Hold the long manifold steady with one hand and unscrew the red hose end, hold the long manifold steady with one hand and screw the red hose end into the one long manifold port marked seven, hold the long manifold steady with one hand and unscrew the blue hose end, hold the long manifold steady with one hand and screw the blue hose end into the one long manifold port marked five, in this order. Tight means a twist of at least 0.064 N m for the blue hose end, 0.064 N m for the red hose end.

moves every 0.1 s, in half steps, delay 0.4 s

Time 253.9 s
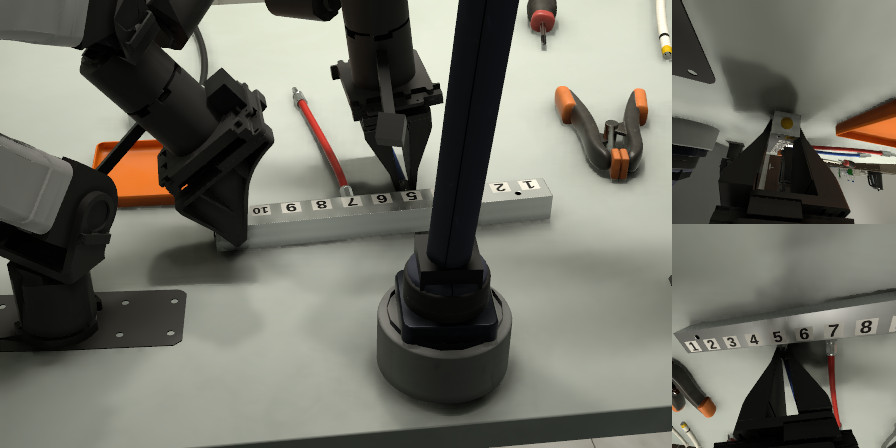C536 R516645461517599500402517487010 L480644448565576509485501599030

R496488500482500621500
R496482504484500635500
R500482502484500635500
R504486498484500625500
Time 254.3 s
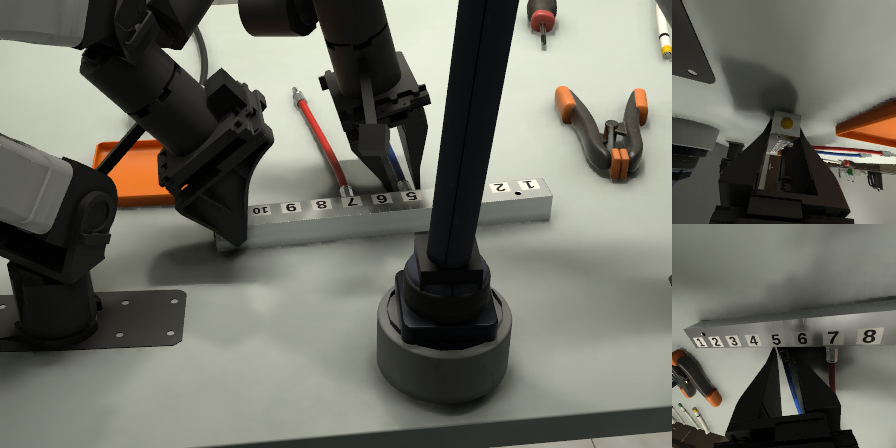C536 R516645460517599498402517486018 L480644448565576509485501599030

R506494494485498599500
R506496494489498572500
R502494496499496526500
R496494498507498482489
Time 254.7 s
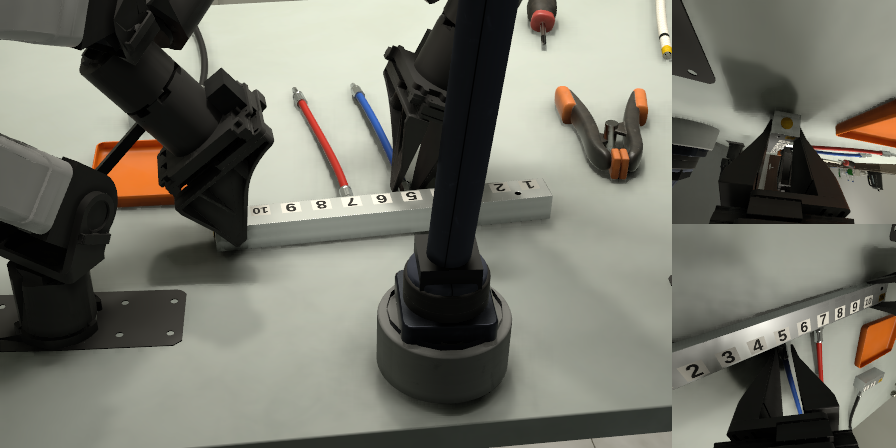C536 R515643461445583489417444490018 L480645448565576508486501599030

R498500496511498438500
R502504494515500405500
R504508492518498381500
R506512490520498365500
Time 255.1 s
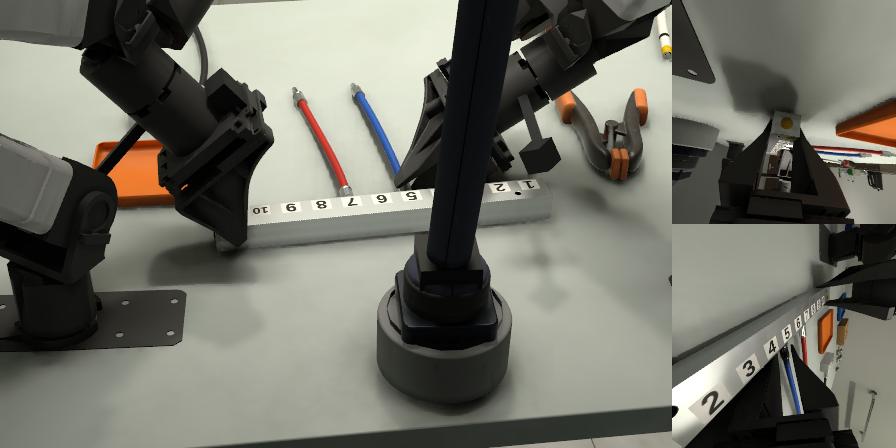C536 R515643461415550485451413493018 L480645448565576508485501599030

R510512490518498365496
R511510488518498371500
R511508488515498395500
R511506488510496422500
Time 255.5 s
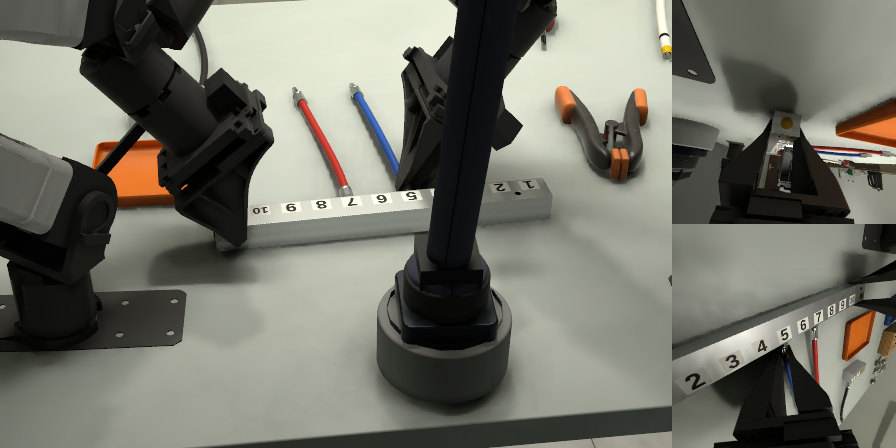C536 R515644461447584489417446489010 L480644448565576508486501599030

R506504490501498472500
R502502492493498518510
R498500492487498561508
R496498492483498595500
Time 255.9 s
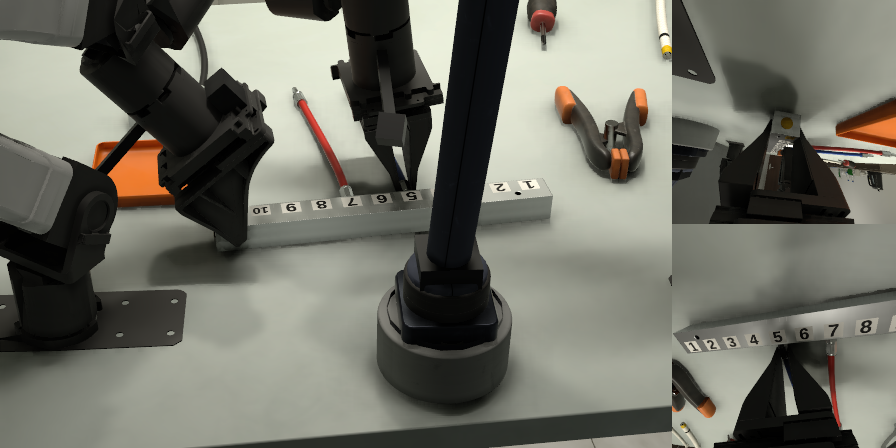C536 R516645461517599500402517487010 L480644448565576509485501599030

R496490498482498621500
R496482504484500635500
R498482502484500635500
R502484498484500623500
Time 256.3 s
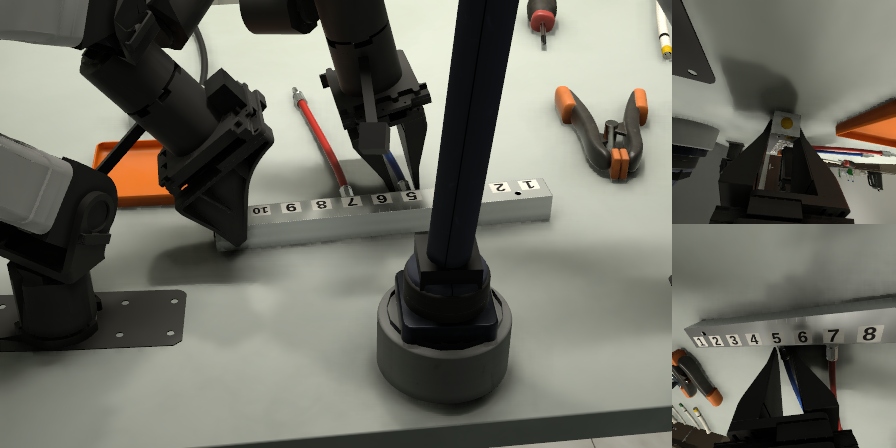C536 R517645460517599499402516487018 L480644448565576509485501599030

R504494496485498599500
R506498496488498574500
R504498496492498544500
R504500496495498520500
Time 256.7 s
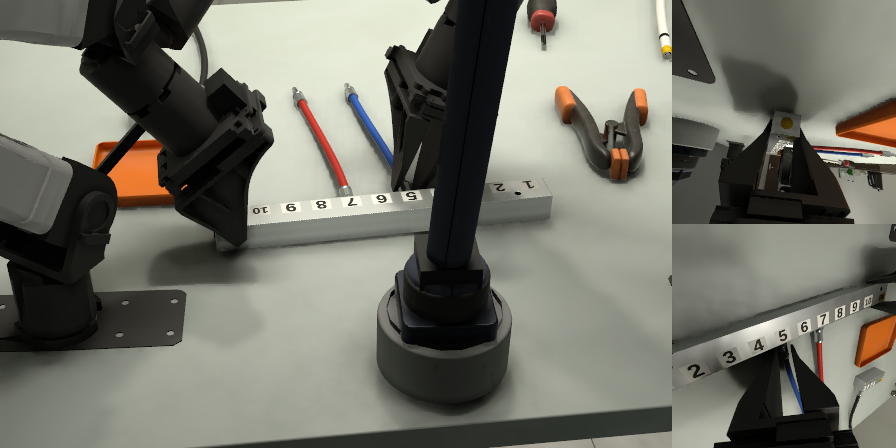C536 R515643461445583489417445490018 L480645448565576508486501599030

hold
hold
R500502496503500482489
R498500494508498460500
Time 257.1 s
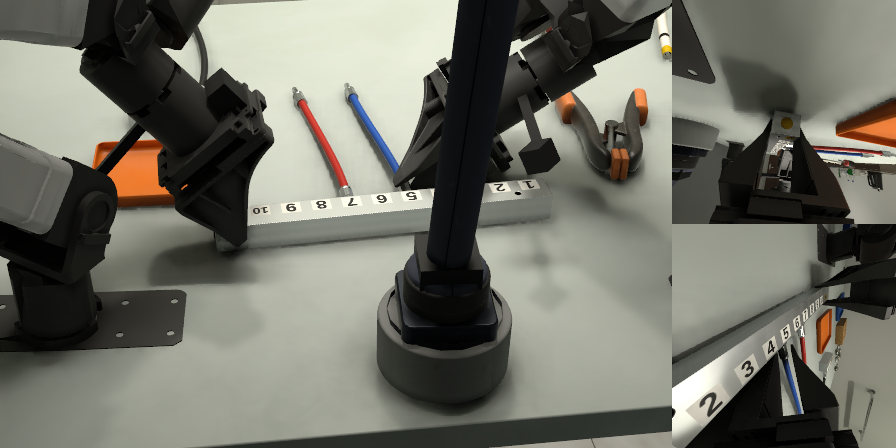C536 R515643461413547484453412494018 L480645448565576508485501599030

R498500496513500429500
R500504494517498403500
R502508492520498379500
R506510490520496367496
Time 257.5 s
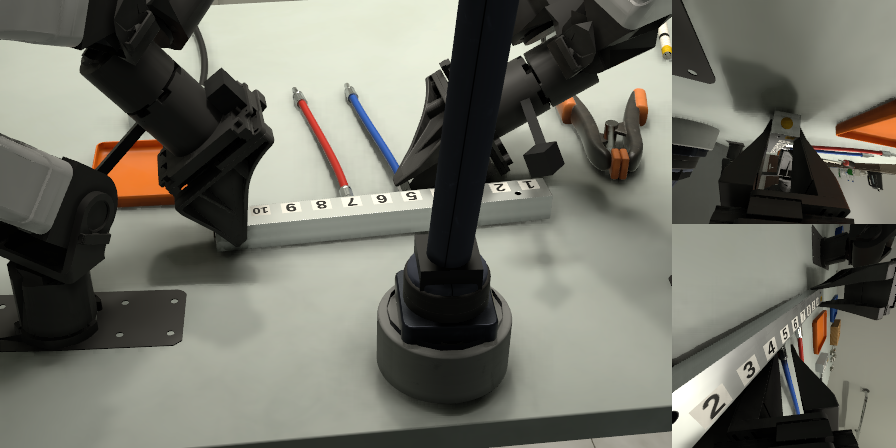C536 R515643461413547483454412494016 L480644448565576509485501599030

R508510490520496365500
R510508490520496375504
R510506490517496397500
R508504490512496424500
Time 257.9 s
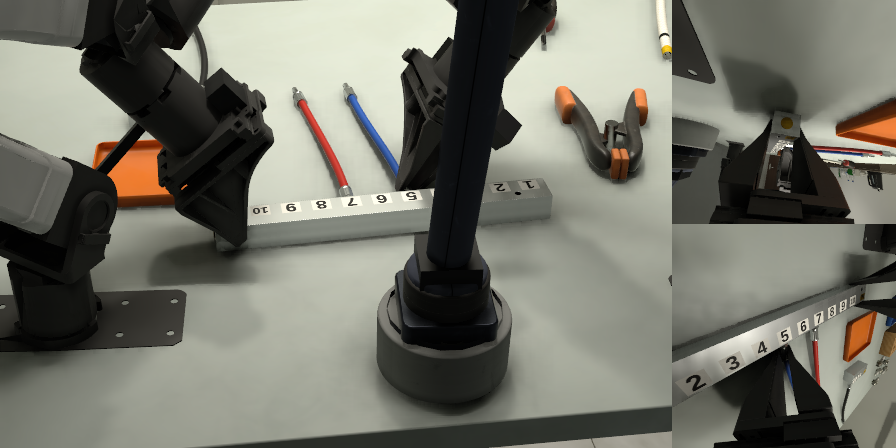C536 R515644460447584489417446489010 L480645448565576508486501599030

R504502492501498472500
R500500494493498518510
R496498494487498561508
R496492498485498595500
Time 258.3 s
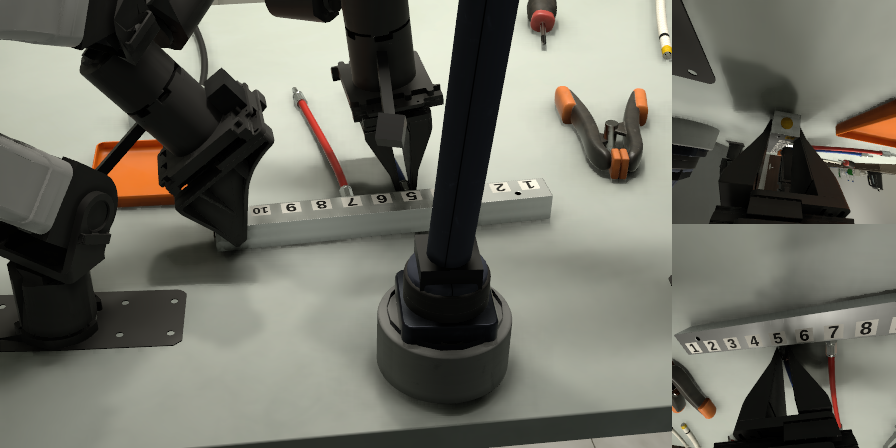C536 R516645460517599499402517487010 L480644448565576509485501599030

R496484504484500623500
R496482504484500635500
R500486500484500633500
R504490496482500621500
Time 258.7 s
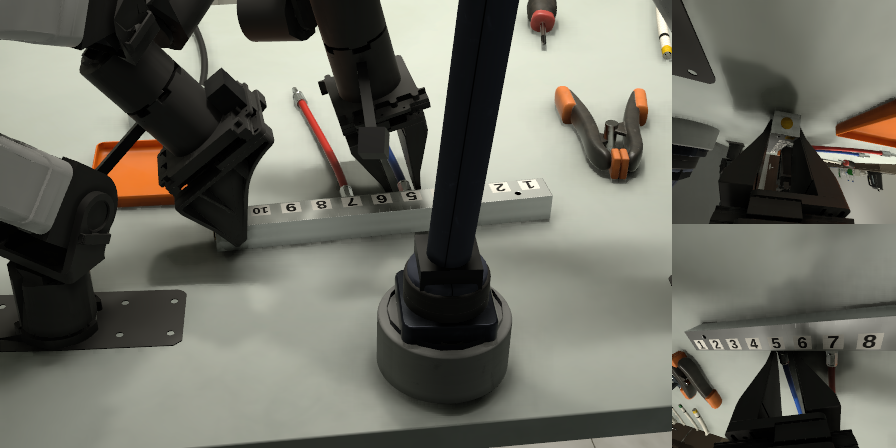C536 R517645459518598498403517486019 L480644448565576509485501599030

R508494494485498599500
R508496494489498572500
R500494498499498528500
R494496498507498484489
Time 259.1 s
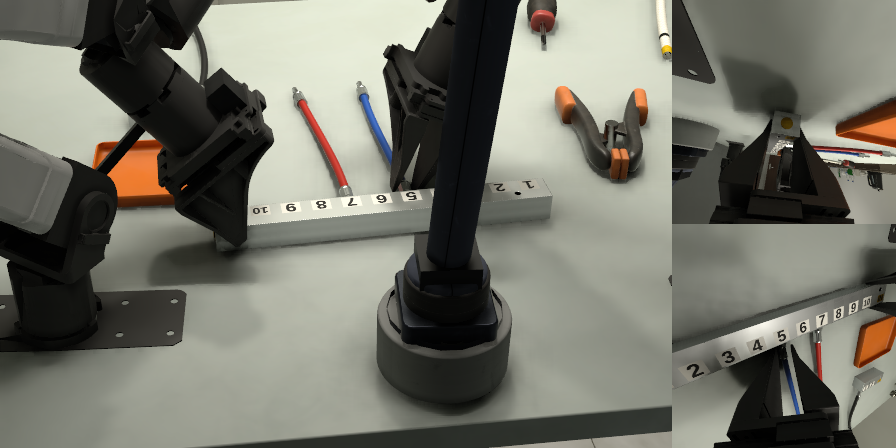C536 R515643461446583489417445489018 L480645448565576508486501599030

R498502496511498438500
R500504492514498407500
R502510490518496379500
R506510490520496365496
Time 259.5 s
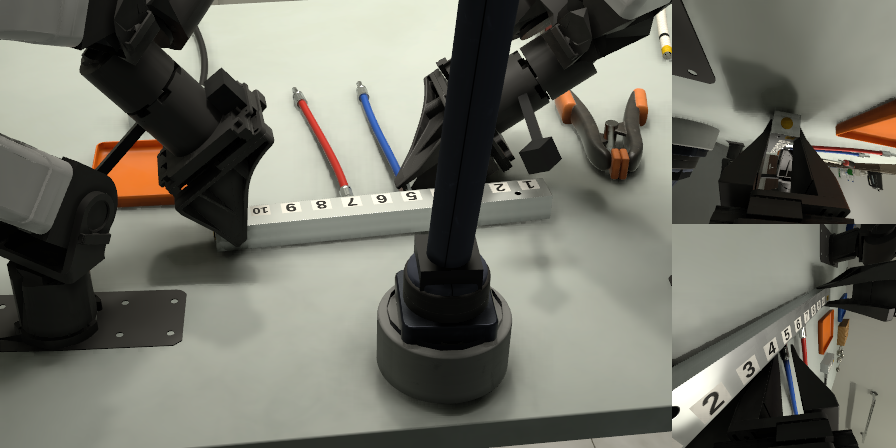C536 R515643461415550484450414493018 L480645448565576508485501599030

R510510490520496365500
R512506491520496373500
R510504490515496397500
R508504490510496424500
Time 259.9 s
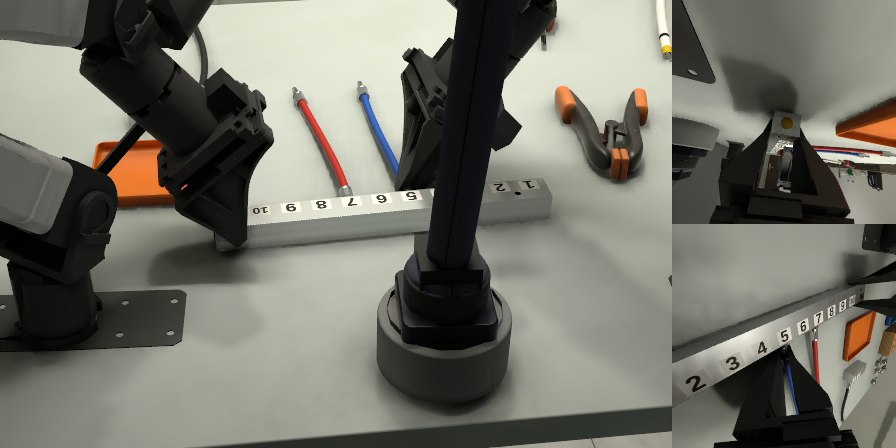C536 R515644460447584489417446489011 L480644448565576508485501599030

R504504492501498472500
R500502494495498518510
R498500494489498562508
R496498494483498595500
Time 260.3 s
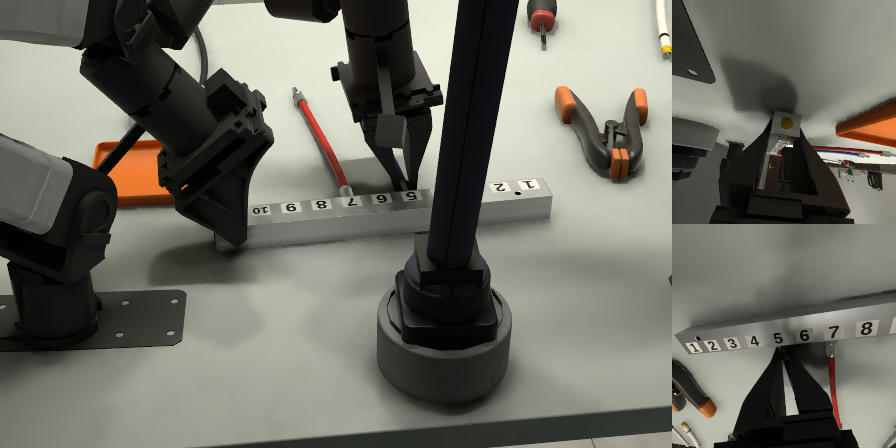C536 R516645460517598499402517487010 L480644448565576509485501599030

R496490502482500621500
R496482506484500635500
R500482502484500633500
R502486496484498623500
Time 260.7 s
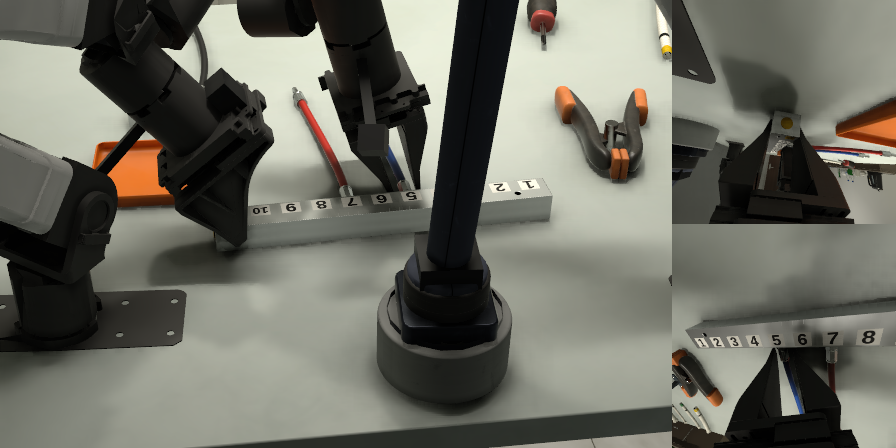C536 R516645460518598499402517486018 L480644448565576509485501599030

R506494494485498599500
R508498494488498574500
R504496496492498544500
hold
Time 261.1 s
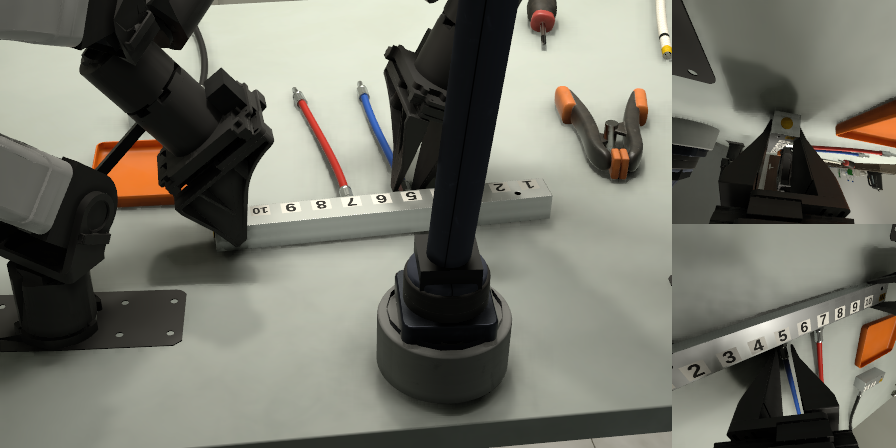C536 R515643461446584489417445489018 L480645448565576508485502599030

hold
R504504496
R504504496498500500482
R502504498
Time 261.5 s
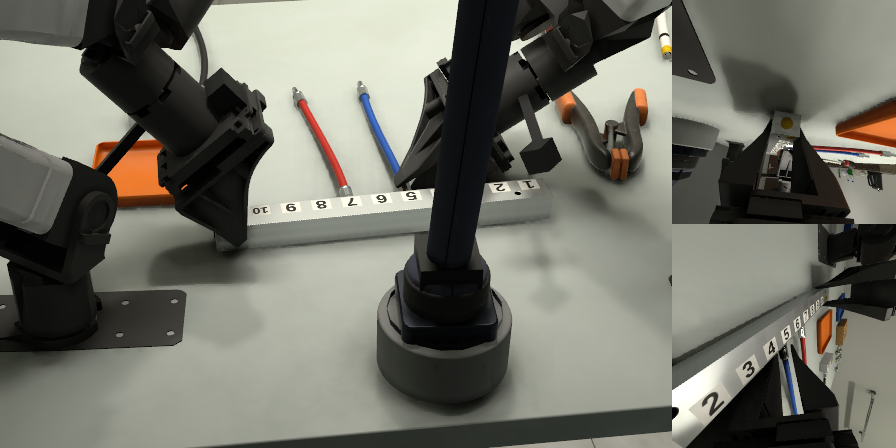C536 R516643461413547484453412494018 L480645448565576508485501599030

R500502500498500498500
R496496500503498488500
R494494500509498470500
R494496500515500443500
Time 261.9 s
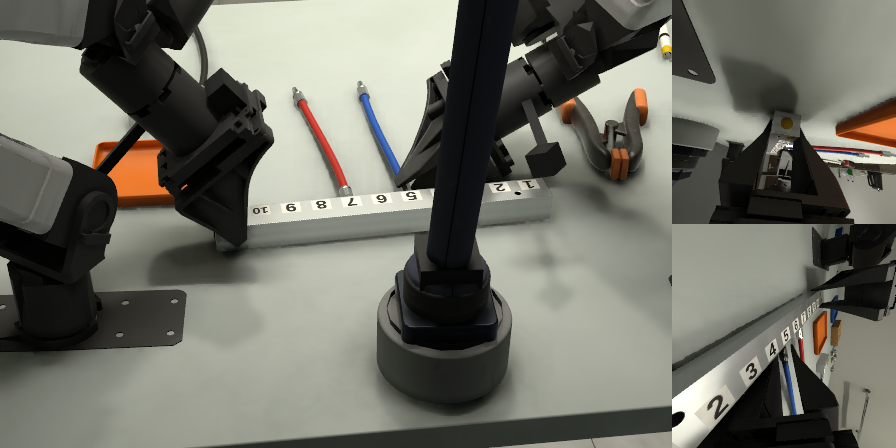C536 R516642460412545483455411494016 L480644448565576509485501599030

R496498498518500417500
R500504498519498395500
R504508496520498381500
R506510494520496381500
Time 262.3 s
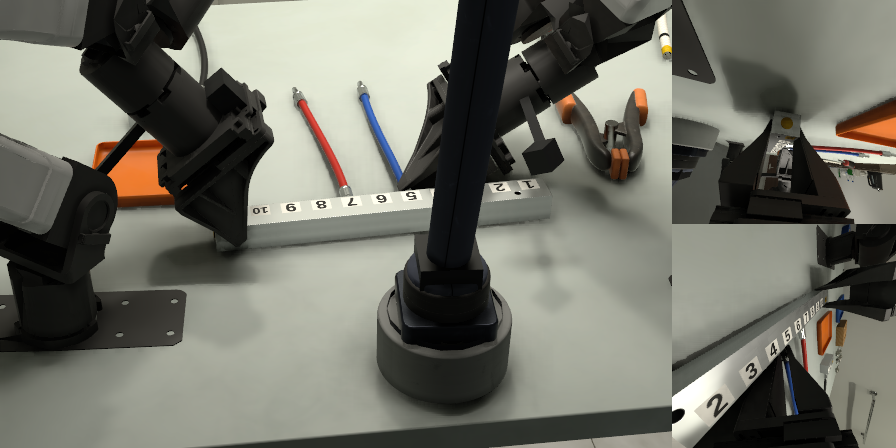C536 R516643460416551483449414494010 L480645448565576508485502599030

R506510494519496387500
R506510494516496409500
R506510496511496430510
R504510496506496458508
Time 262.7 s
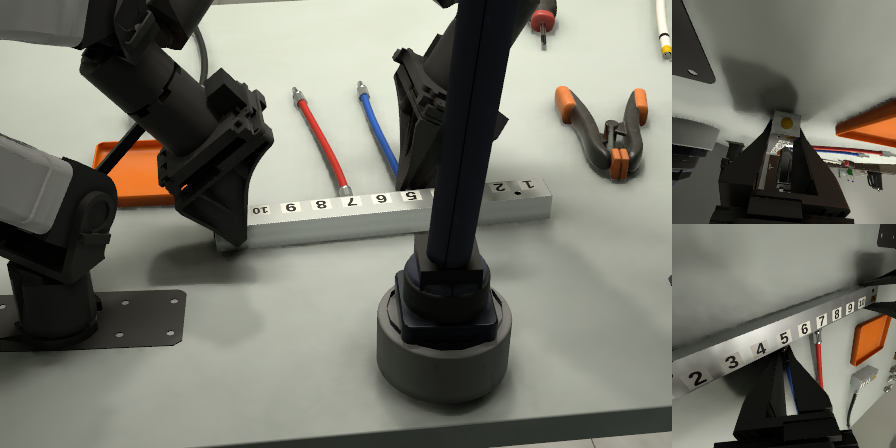C536 R515644460456589489412455489010 L480645448565576508485501599030

hold
hold
R498502500502500502500
R498498504499500516500
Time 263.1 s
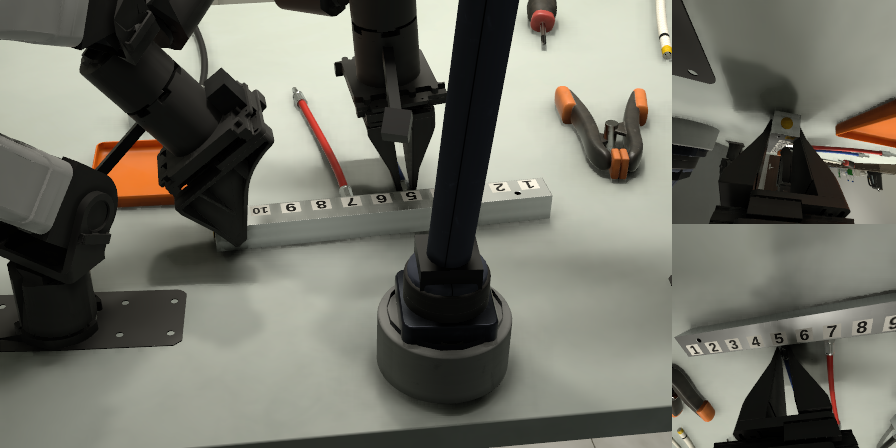C536 R516644460510599498401510487012 L480645448565576509485501599030

R498496504496500536500
R498490502491500564500
R498486504488502588500
R498486504485502607500
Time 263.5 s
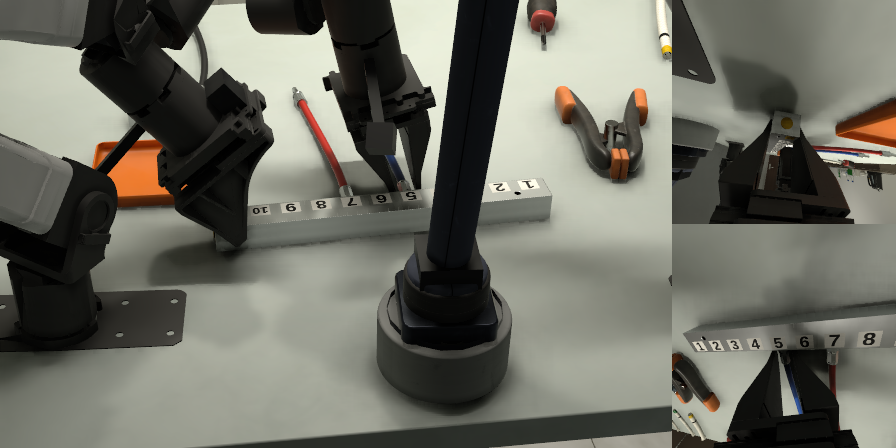C536 R516645459519598498403519485018 L480645448565576508485502599030

R498486502484500617500
R500492498482500617500
R502494494483500607500
R504496496486498587500
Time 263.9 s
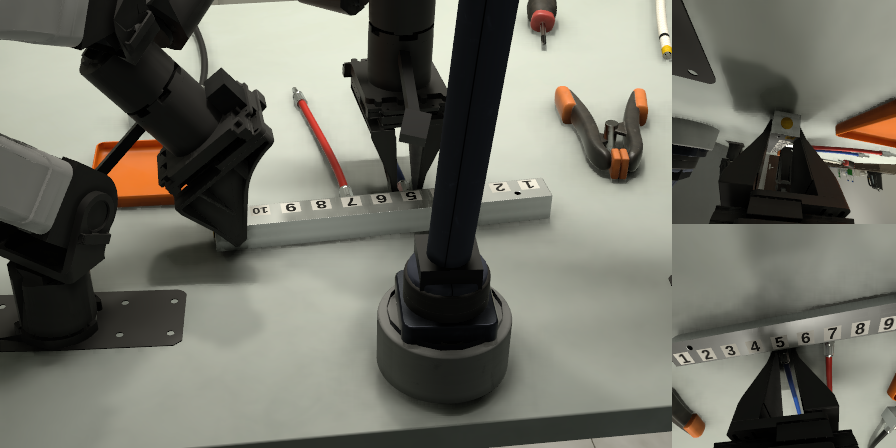C536 R516644460488599494402487486018 L480645448565576508485502599030

R504494498491498566500
R502496500496498540500
hold
hold
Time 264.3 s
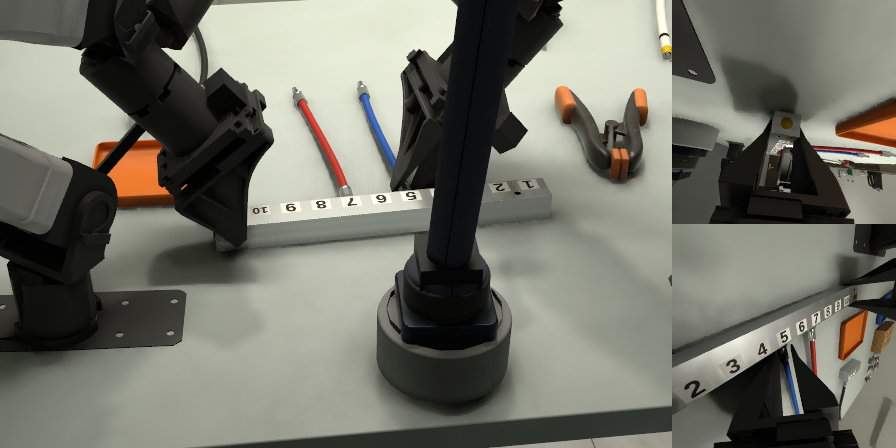C536 R515644461429569486431428493018 L480645448565576508485502599030

hold
R508498498 L494506504502500504532
R514490499500500500512
R520482501
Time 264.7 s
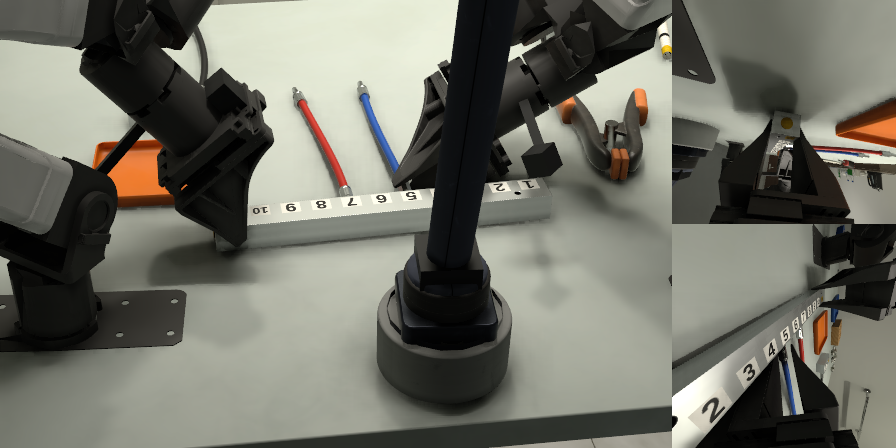C536 R515642461412545484455411494018 L480645448565576508485501599030

R522474507502500498500 L494502504
R525468511504500494500 L496492504502502504500
R527464511504502490500 L496476506502506504500
R531458512505502484500 L493456512502512504500
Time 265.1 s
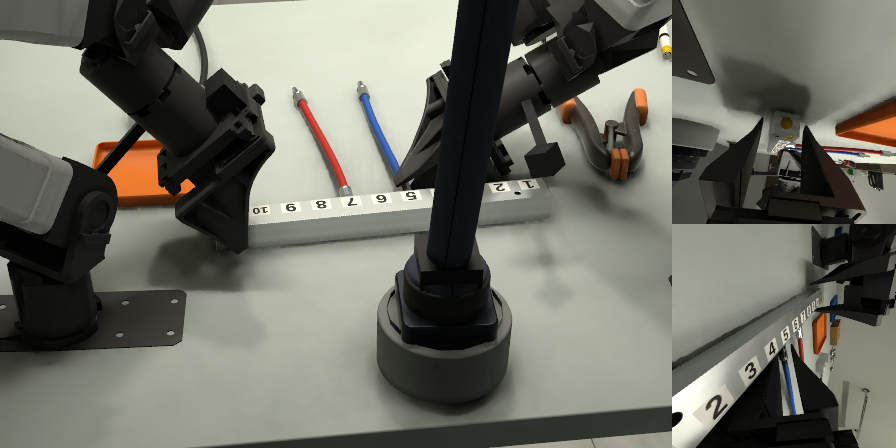C536 R516642461412545484455411494022 L480645448564576508486501599062

R534454510505502480500 L493444516502516506500
R534450510505500476500 L491438520500516510500
R530446505505500472500 L489436523499514514500
R526448501505500470500 L489438525497510516500
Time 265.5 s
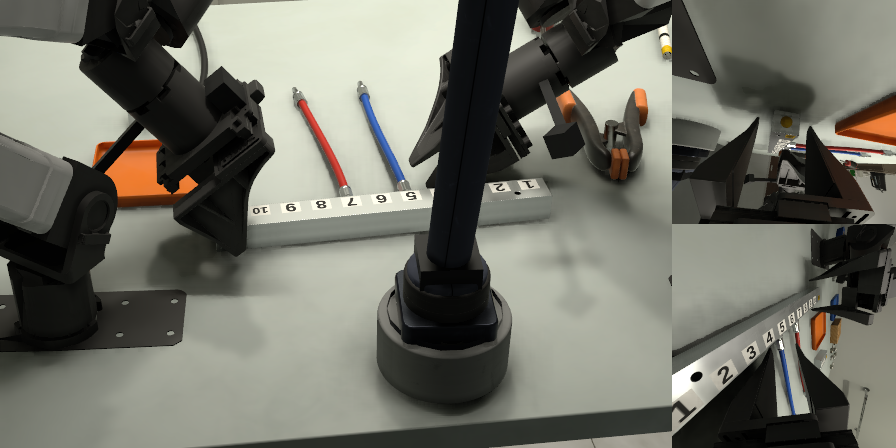C536 R520638462414548485452412493030 L480644448564577507487501599062

R522450499505500470500 L487442525497508516500
R516456499505498474500 L489450523497504512500
R512464499503498480500 L491460520500502510500
R508476500503498486500 L493474512
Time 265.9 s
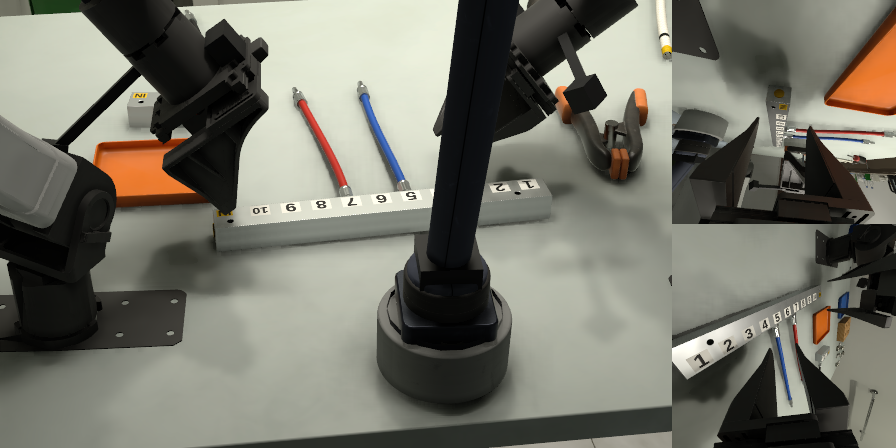C536 R526630463421559486441420491030 L478634451560580502496500600062

L496486508500500504500
hold
hold
R500496500
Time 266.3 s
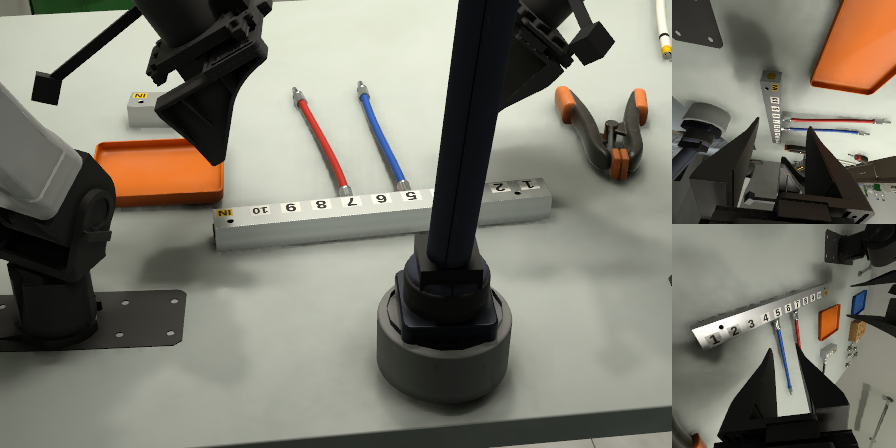C536 R529623463431571487429430489030 L477625455554584499500501600062

hold
hold
hold
hold
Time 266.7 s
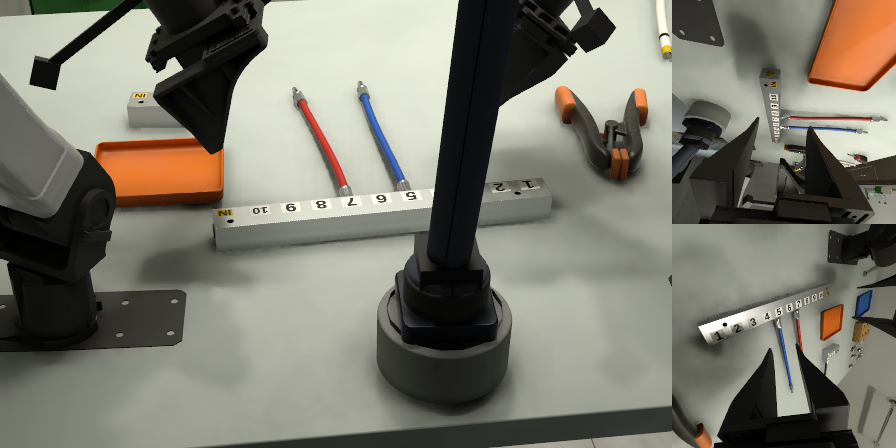C536 R529622463433573487427432489030 L477624456553585499500501600062

hold
hold
hold
hold
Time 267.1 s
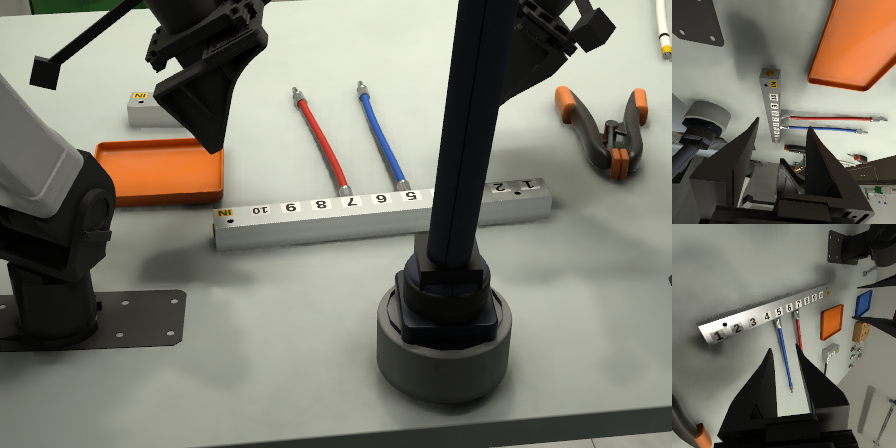C536 R529622463433573487427432489030 L477624456553585499500501600062

hold
hold
hold
hold
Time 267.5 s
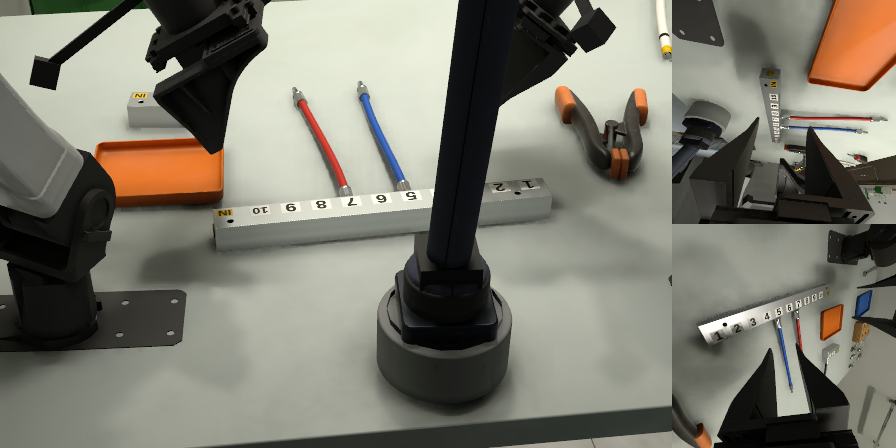C536 R529622463433573487427432489030 L477624456553585499500501600062

done
